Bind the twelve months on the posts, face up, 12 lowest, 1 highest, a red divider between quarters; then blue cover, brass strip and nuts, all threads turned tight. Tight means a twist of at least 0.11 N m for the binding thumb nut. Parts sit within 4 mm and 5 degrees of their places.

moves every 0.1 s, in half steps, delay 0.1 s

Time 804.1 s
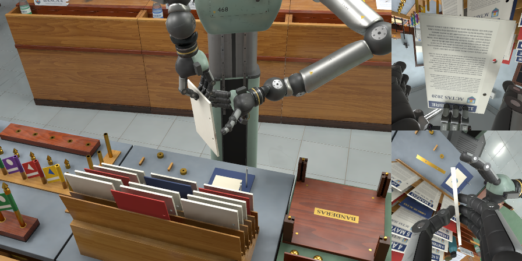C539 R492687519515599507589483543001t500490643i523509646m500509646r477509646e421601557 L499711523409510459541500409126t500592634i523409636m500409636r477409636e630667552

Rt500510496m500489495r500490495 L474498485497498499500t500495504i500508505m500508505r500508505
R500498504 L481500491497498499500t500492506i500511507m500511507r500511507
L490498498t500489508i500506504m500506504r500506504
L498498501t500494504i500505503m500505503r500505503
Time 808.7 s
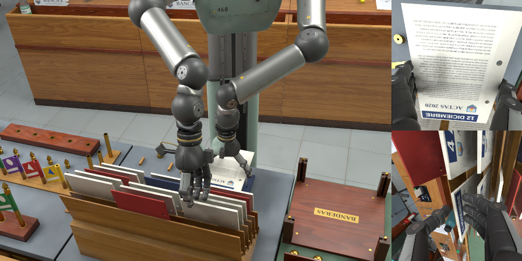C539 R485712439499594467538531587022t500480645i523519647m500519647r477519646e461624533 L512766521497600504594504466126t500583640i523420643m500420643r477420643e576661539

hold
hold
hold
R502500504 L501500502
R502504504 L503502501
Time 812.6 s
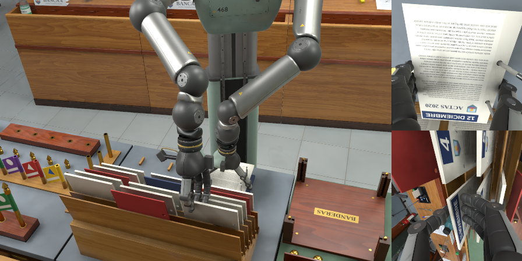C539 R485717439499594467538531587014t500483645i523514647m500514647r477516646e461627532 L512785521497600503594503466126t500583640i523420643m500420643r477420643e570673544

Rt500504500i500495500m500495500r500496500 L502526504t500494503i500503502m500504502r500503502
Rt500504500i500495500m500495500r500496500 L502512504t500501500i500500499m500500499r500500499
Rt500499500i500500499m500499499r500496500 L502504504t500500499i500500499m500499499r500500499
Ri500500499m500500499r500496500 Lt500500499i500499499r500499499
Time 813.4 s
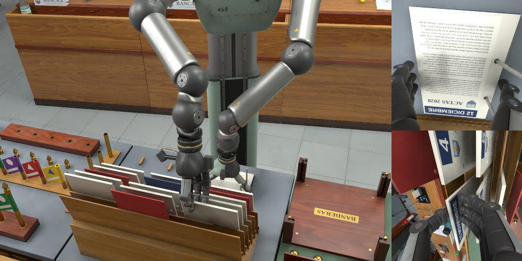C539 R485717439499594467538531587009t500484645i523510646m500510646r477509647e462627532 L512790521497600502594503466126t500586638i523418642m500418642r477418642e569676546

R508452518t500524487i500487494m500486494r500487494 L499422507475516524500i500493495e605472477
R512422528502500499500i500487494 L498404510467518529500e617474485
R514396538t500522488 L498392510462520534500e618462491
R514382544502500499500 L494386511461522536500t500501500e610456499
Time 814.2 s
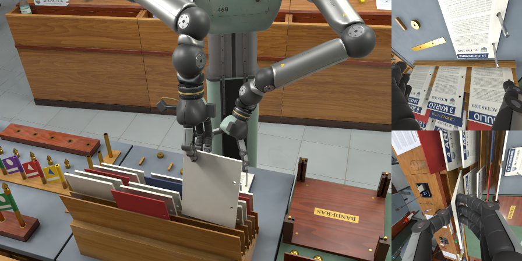C539 R489682451501596470539527588001t500491643i523509646m500509646r477509646e455606539 L508750523453581465576517438126t500593634i523409636m500410636r477410636e613661542

R507438588510516493500t500517491i500485493m500485492r500486493e471442539 L492386508459524537500e582490535
R497480610512524488500e443458540 L491386508460524539500e571502539
R489516622515530485500e425476538 L490396507460522539500e558514538
R487534623515534485500e424494535 L488408503457522538500
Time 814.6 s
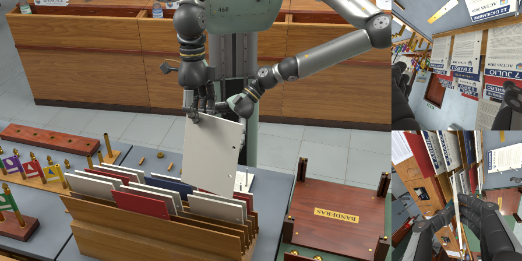C539 R491669472503597478552517584000t500491643i523509646m500509646r477509646e442592550 L506722524425549455558514420126t500593634i523409636m500410636r477410636e633659551

R487540623517534484500e421512529 L487438501459522537500
R489542622517534484500e418526526 L492468501462520534500
R492540623517536484500t500516492m500484493e419534528 L496488502472514525500
R492540625517536484500e422538531 L497498503483508516500
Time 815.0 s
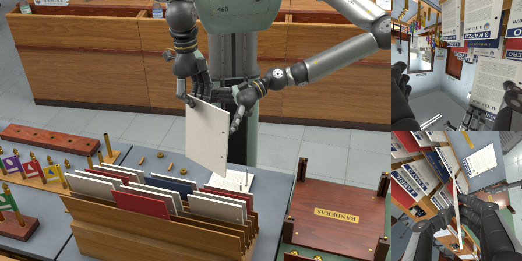C539 R489678498510599487573501568000t500491643i523509646m500509646r477509646e424596557 L504710524411517458543503410126t500593634i523409636m500410636r477410636e637666556

R492540623515534485500e425540534 L497500503492504508500
R491538617515532485500e432542535
R494530594512524488500e447536529 L501500502498500501500
R498518562508516492500e467524519 L501500502
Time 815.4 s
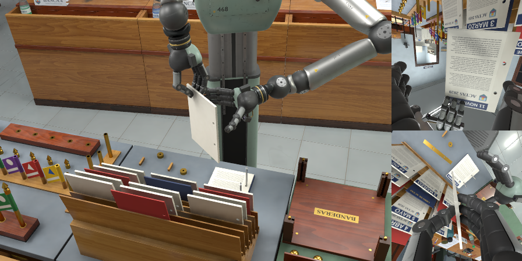C539 R488685521517598494586488550000t500491643i523508646m500509647r477509646e413602563 L503710525409511460540501409126t500593634i523409636m500410636r477410636e636668557

R500508530505508496500e484512509
R503502512e494504502
hold
Rt500515493m500484492r500486493
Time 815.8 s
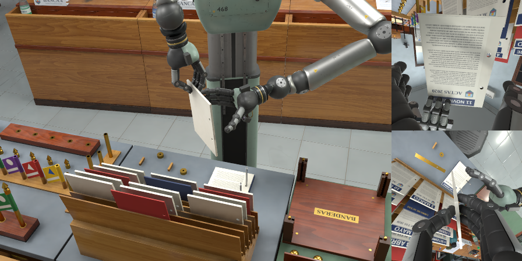C539 R487688529520598496589483543000t500491643i523508646m500509647r477509646e408606566 L503710524409511460541500409126t500593634i523409636m500410636r477410636e636668557

hold
hold
hold
hold
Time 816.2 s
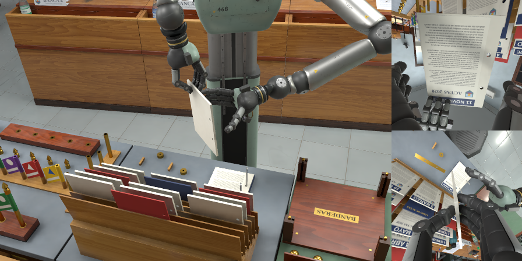C539 R487688529521598496589483543000t500491643i523508646m500509647r477509646e408605566 L503710525409511460541500409126t500593634i523409636m500410636r477410636e636668557

R500498500
hold
R501498502
hold
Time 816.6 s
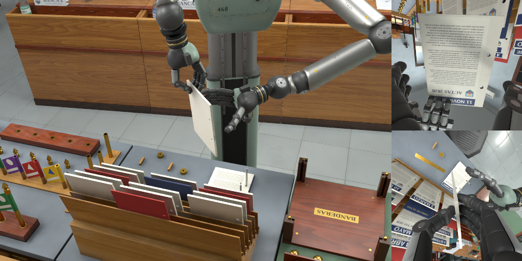C539 R487688529520598496589483543000t500491643i523508646m500509647r477509646e408606566 L503710524409511460541500409126t500593634i523409636m500410636r477410636e636668557

Rt500515493i500485492m500483491
hold
L493500499
L483502496501498502500
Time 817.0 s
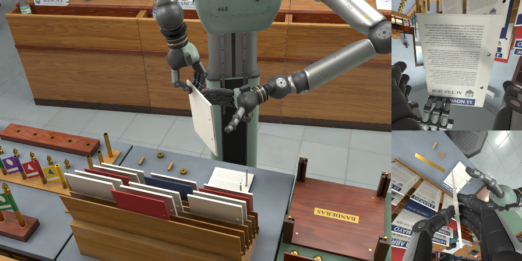C539 R487688529520598496589483543000t500491643i523508646m500508647r477509646e408606566 L503710524409511460541500409126t500593634i523409636m500410636r477410636e636668557

L472504490503498503500
L464506487503496503500t500498501r500501500
L465506489t500495504i500504503m500504503r500504503
Rt500514494 L473502494501496502500t500492506i500507506m500507506r500508506
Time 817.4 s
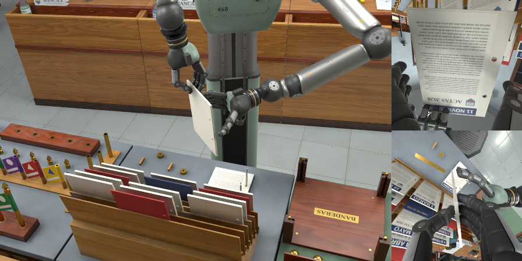C539 R487688529520598496589483543000t500491643i523508646m500508647r477509646e408605566 L496712522410510458542503409126t500592634i523409636m500410636r477410636e631671555

L488502497t500489507i500510507m500510507r500510507
Lt500497501i500501500m500501500r500501500
Lt500492505i500504502m500504502r500503502
Lt500486507i500507503m500507503r500506503
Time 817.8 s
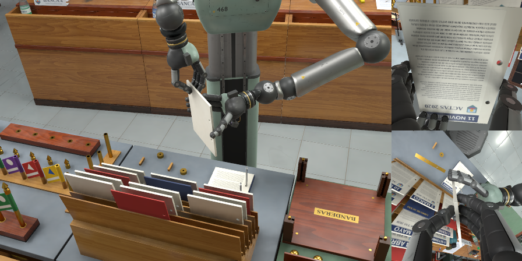C539 R487688529520598496589483543000t500490643i523508646m500508646r477509646e408606566 L494712521410509457544503410126t500585639i523416640m500416640r477417641e627674553

Lt500480509i500511505m500511505r500510505
hold
Lt500481507i500511505m500511505r500510504
Lt500482507
R503498503t500513495i500488494m500486493r500489495
R503500503t500505498i500495498m500494497r500495498 L502500504
R503504503t500499500i500501500m500501500r500501500 L502502504
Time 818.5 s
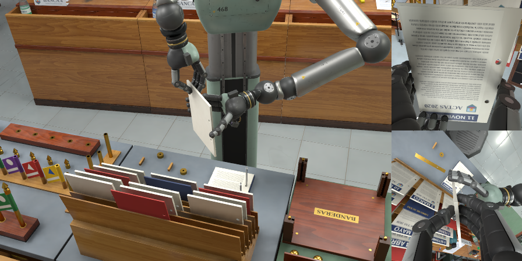C539 R487688529520598496589483543000t500490644i523508646m500508646r477508646e408605566 L494712521410509457544503410126t500581641i523417641m500418641r477418642e627674554

R502498504 L502502504
R501490502i500501500m500501500r500501500 L501502502502500499500
R498468501t500500499i500501500m500501500r500501500 L505510502508496492500
R495450498t500498500i500502500m500502500r500502500 L510522502513492486500
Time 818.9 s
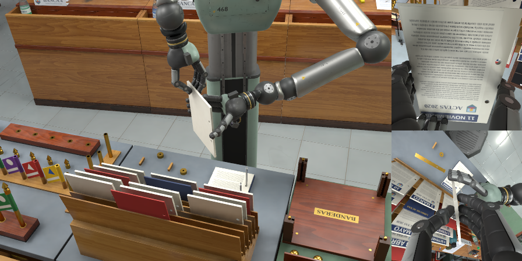C539 R487687529520598496589483543004t500488644i523509646m500510647r477510646e408605566 L494714521411511457544504410126t500582641i523417641m500418641r477418642e627674554

R482466493497494503500t500494500i500507500m500507500r500506500 L515536504525488476500e502474488
R463502485495486509500t500492501i500508500m500509500r500508500 L518550506535484470500e494464481
R441536475492478512500i500507500 L519558503540482466500
R422562466489472515500e486522504 L519560503541480463500
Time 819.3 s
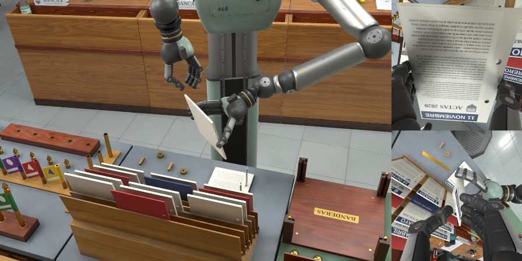C539 R479685525516599495585489552018t500482644i523517646m500517647r477517646e406605569 L498725521421540453556515419126t500582641i523417641m500418641r477418642e626668551

R411574460486468519500 L520560500540480461500
R409574460487466521500i500501500 L520560502540480461500
R411574464487466521500 L522560501541480463500
R411574464484464520500t500499500 L522560501541480463500
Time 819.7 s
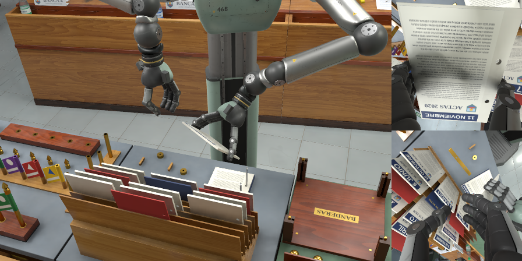C539 R459702516504599489570505572022t500480645i523518646m500519647r477519646e402612570 L503739521444572459572519433126t500581641i523417641m500418641r477418642e617661544

R410574462484464520500e482536510 L522562501542480460500
R412574462486466519500e482540510 L520562502542480460500
R416572462486468519500e477558512 L522562501543480462500t500483507r500510505
R420570465486468519500e475564517 L522562501541480463500
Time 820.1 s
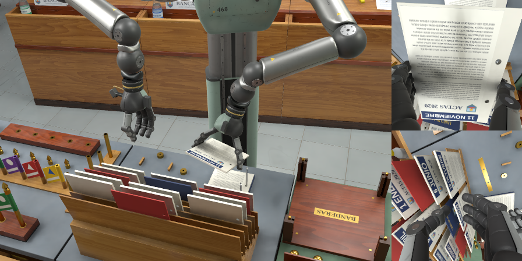C539 R441717509496598480550519584022t500479645i523518646m500519647r477519646e398619573 L507752521468592476584516449126t500581641i523417641m500418641r477418642e603660540

R439564474489476515500e480558515 L520560502537480465500
R460558487491484510500e490548507 L519554503536482467500
R484552498493492505500 L514538503526488478500
R501550506 L510520502514492487500
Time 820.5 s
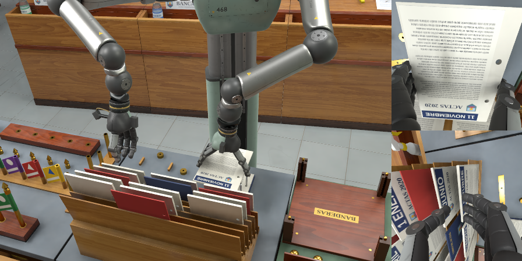C539 R428731504490596473534529590022t500479645i523518646m500519647r477519646e394631576 L511764521493600499593506464126t500582641i523417641m500418642r477418642e583663539

R508538509 L507506501
R508522508
R504508505 L502498504500500500500
hold
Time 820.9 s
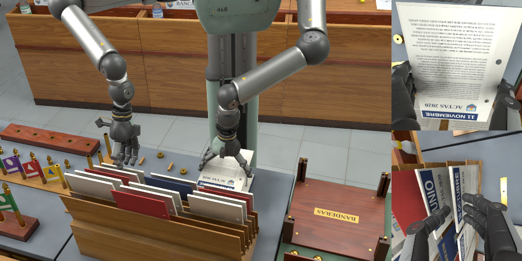C539 R429738505490595472533530590022t500479645i523519646m500519647r477519646e394634575 L512766521497600503594504466126t500582641i523417641m500418642r477418642e578664540

R501500502
hold
L503498501
R503498503 L504500500498502501500t500484507i500511505r500510504
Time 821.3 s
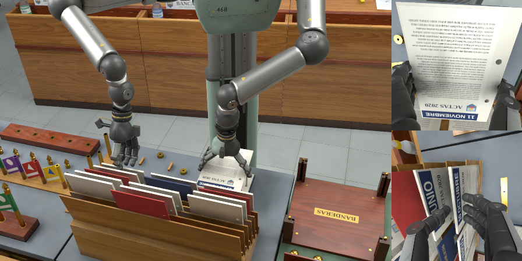C539 R428739505490595472533530590022t500479645i523519646m500519647r477519646e394635575 L512766521497600503594504466126t500582641i523417641m500418642r477418642e577664540

R503502503 L506504499496504500500
R501506502 L504508500496502500500
R501508502 L503508501496502500500
R501508502 L503508501
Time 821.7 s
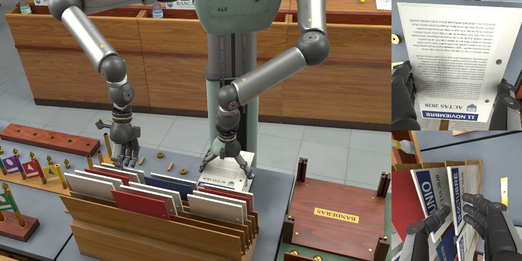C539 R428740505490595472533530590022t500479645i523519646m500519647r477519646e394635575 L512768520497600501594503465126t500583641i523418642m500418642r477419642e578665540

R501508502 L503508501
R501508502 L503510501
R501508502 L501508502
R501508502501500502500 L502506504
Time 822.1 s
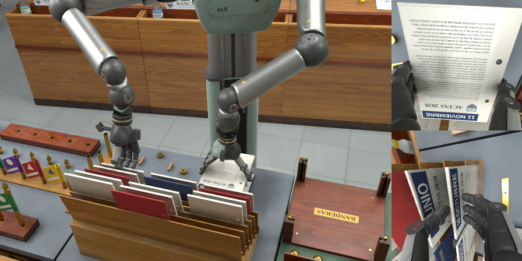C539 R428743505490595472533530590022t500479645i523519646m500519647r477519646e394636574 L512771520497600500593503464126t500583641i523418642m500419642r477419642e577666541

R501508502 L503504503
R501508502 L503502501
L503500501
hold
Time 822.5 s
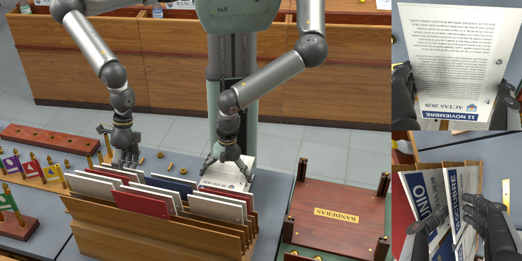C539 R428745505489596472533530590022t500479645i523519646m500519647r477519646e395637573 L512772520497600500593503464126t500583641i523418642m500419642r477419642e577667541

R502498504
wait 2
Rt500503500i500497500m500496500r500497500 L502512504
Rt500504500i500496500m500494500r500496500 L502530504
Rt500504500i500496500r500496500 L502556504501500502500
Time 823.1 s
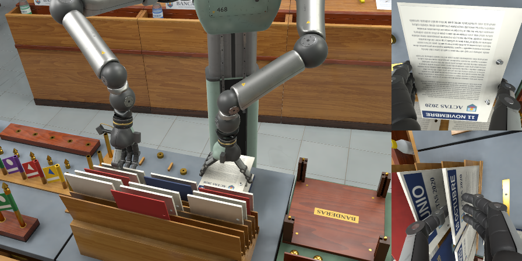C539 R428745505489596472533530590020t500480645i523517646m500518647r477518646e395637573 L512774520497600500593502464126t500583641i523418642m500419642r477419642e576669542

Rt500504500i500496500m500494500r500496500 L501572502
Rt500504500i500496500m500494500r500496500 L499564503t500483507i500509504m500509504r500508503
Rt500504500i500496500m500494499r500496500 L499544503500500500500t500488505i500507503m500507503r500506502
Rt500504500i500495500m500494499r500495500 L502526504t500496502i500502501m500502501r500502501
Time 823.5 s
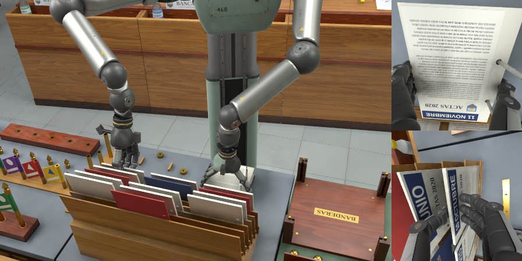C539 R428745505489596472533530590010t500484645i523513646m500512647r477513646e395637573 L512787520497600501593503464126t500583641i523418642m500419642r477419642e572675545

Rt500499500i500495500m500499499r500495500 L502512504t500501500i500499500m500499500r500499500
Ri500495500r500495500 L503504503t500501500
Rt500502500i500500499m500498500r500500499 Li500499499m500499499r500499499
Rt500510497i500498499m500495499r500498499 Lt500500499r500499499
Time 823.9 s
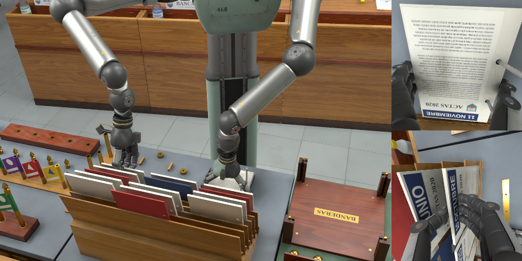C539 R428745505489596473533529590009t500483645i523509647m500510646r477509647e395637573 L512791521497600501593503464126t500585640i523417641m500417642r477418642e570678546

R503496501t500517493i500495497m500492497r500495497 L501492502499500503500t500503497i500497497m500497497r500497497
R503490503t500519491i500492497m500490496r500491497 L499472503491504508500t500507494i500493495m500493495r500493495e532480484
R503480507500500500500i500491496m500489495r500491496 L500448504483510516500t500508494i500493495m500493495r500492495e568470475
R506450515502500499500r500491496 L499422509475516524500r500494496e603478482
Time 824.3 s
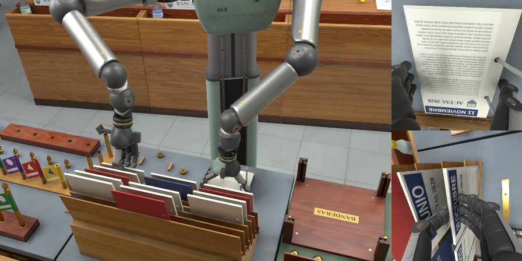C539 R428744505489596473533529590005t500487645i523509646m500509647r477509646e395636573 L512789520495600498593505463126t500586638i523414639m500415639r477415640e574676545

R509420520504500498500 L498404510467518529500m500497498e622478489
R512396528506500499500 L495392509462518534500e618468495
R512380532508500499500 L493384509461522536500e614462501
R512372534508500499500 L493384509462524538500e609464512
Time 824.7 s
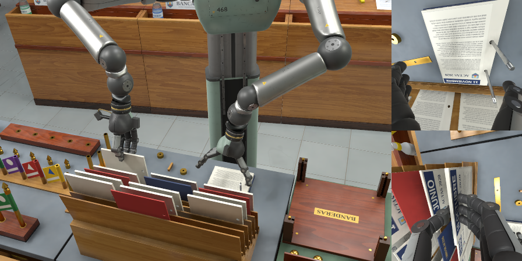C539 R430726510491597477533525591003t500489644i523509646m500509646r477509646e392630579 L510766521470592475584514448126t500592634i523409635m500409636r477409636e604667542

R511374537510500498500 L493386509462522538500e604470521
R527380532511506495500t500513494i500491496m500488495e512436502 L492386508460522539500e597478528
R547390530513514495500e529408487 L492386508459522537500e588486534
R577416523516526491500e549398466 L494384507459522537500e579496538
